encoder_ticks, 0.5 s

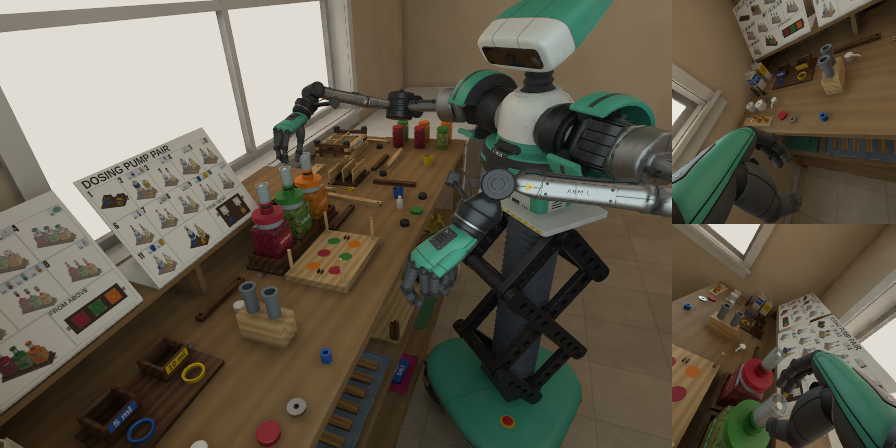R joints 73 66 -51 85 99 -60 -25, 593 -325 280, 23 15 -96, 77 58 27, 38, tips 15 18 125, 23 71 126, 6 71 125, -10 40 66, -22 39 59. L joints 114 84 -105 122 71 -64 42, 465 316 205, -1 -1 -100, -100 1 1, 38, tips 15 -20 125, 24 -73 125, 7 -73 126, -10 -40 66, -21 -39 60. Torso joints 308. Base. Camera 735 817 670, -19 -85 -48, -96 27 -10
2882,2795,1466,3013,3175,1367,1767,38,15,18,125,23,71,126,6,71,125,-10,40,66,-22,39,59,3345,3008,850,3439,2856,1314,2527,38,15,-20,125,24,-73,125,7,-73,126,-10,-40,66,-21,-39,60,308,0,0,2048

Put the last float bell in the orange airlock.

2739,3055,1502,3242,3378,1391,1626,34,15,22,125,23,71,126,6,71,125,-10,40,66,-21,39,59,3345,3009,850,3439,2855,1314,2527,38,15,-20,125,24,-74,126,7,-73,125,-10,-40,66,-21,-39,60,308,0,0,2048
